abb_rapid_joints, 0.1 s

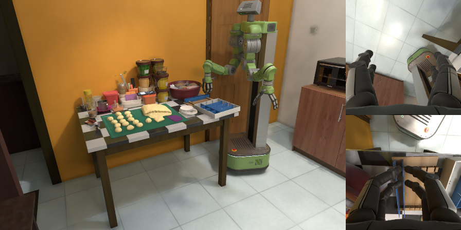R joints -31 -21 58 76 119 149 35, 396 -6 75, 1 0 -100, -42 91 0, 4, tips 18 -10 147, 18 10 147, -18 10 146, -18 -10 146. L joints 87 -22 80 57 66 -155 113, 103 589 137, 0 0 -100, 69 -72 0, 126, tips 18 74 147, 18 -74 147, -18 -74 147, -18 74 147. Torso joints 679. Base. Camera 853 2129 754, -5 -92 -39, -100 7 -4
T_ROB_R: MoveAbsJ [-31.2,-20.5,58.0,76.4,118.7,149.0,35.4], vmax, fine, tool0;
T_ROB_R: g_MoveTo 4.4;
T_ROB_R: Set_thumb [18.3,-10.1,146.7];
T_ROB_R: Set_index [18.4,10.3,146.6];
T_ROB_R: Set_middle [-18.4,9.9,146.3];
T_ROB_R: Set_ring [-18.4,-10.5,146.4];
T_ROB_L: MoveAbsJ [86.7,-21.8,79.8,57.5,65.8,-154.7,112.9], vmax, fine, tool0;
T_ROB_L: g_MoveTo 126.1;
T_ROB_L: Set_thumb [18.4,74.0,146.6];
T_ROB_L: Set_index [18.4,-74.1,146.5];
T_ROB_L: Set_middle [-18.4,-74.1,146.5];
T_ROB_L: Set_ring [-18.4,74.1,146.5];
Set_torso [679.5];
Set_base [0.0,0.0,0.0];

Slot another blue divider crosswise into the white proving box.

T_ROB_R: MoveAbsJ [-31.1,-19.6,56.0,76.7,119.9,147.6,36.4], vmax, fine, tool0;
T_ROB_R: g_MoveTo 4.9;
T_ROB_R: Set_thumb [18.3,-10.3,146.8];
T_ROB_R: Set_index [18.4,10.6,146.7];
T_ROB_R: Set_middle [-18.4,10.3,146.4];
T_ROB_R: Set_ring [-18.4,-10.1,146.5];
T_ROB_L: MoveAbsJ [86.7,-21.9,79.9,57.5,65.8,-154.8,112.9], vmax, fine, tool0;
Set_base [0.0,-0.1,0.0];
